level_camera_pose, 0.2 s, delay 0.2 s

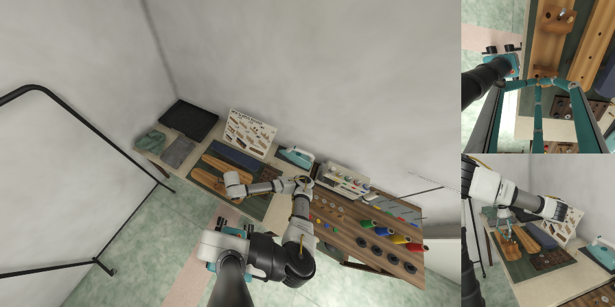R 17 1041 284, 4 100 3, 76 -6 65, 4, tips 0 -8 199, 7 5 199, -7 4 199. Base. Camera 1991, 0 87 49, 100 0 0
R504760321504600503576494565004t500500500i500500500m500500500 B500500500

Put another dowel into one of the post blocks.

R504763321504600503576495564005t500512496i482491492m517490492
